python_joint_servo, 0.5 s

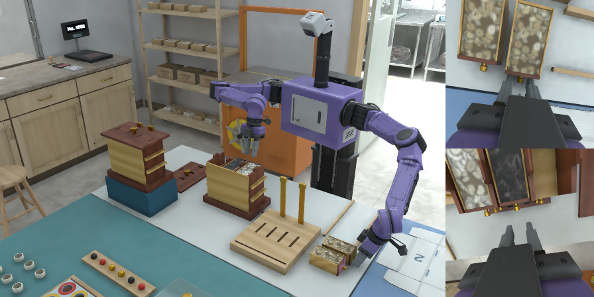R joints 98 36 93 116 -56 -110 106, 443 -59 198, 20 3 -98, 18 -98 0, 28. L joints 106 66 40 60 117 79 53, 509 528 19, 6 -36 -93, -98 -18 0, 30. Torso joints 721. Base. Camera 1580 1065 1009, -59 -68 -44, -74 67 -3
right.servo_j([1.706, 0.622, 1.630, 2.025, -0.984, -1.921, 1.845])
right.gripper.move(0.028)
left.servo_j([1.846, 1.146, 0.694, 1.054, 2.036, 1.381, 0.931])
left.gripper.move(0.030)
torso.move(0.721)
base.move(0.000, 0.000, 0.000)

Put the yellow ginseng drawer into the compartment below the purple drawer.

right.servo_j([1.706, 0.623, 1.630, 2.026, -0.984, -1.921, 1.845])
left.servo_j([1.886, 1.157, 0.684, 1.070, 2.009, 1.404, 0.940])
left.gripper.move(0.000)
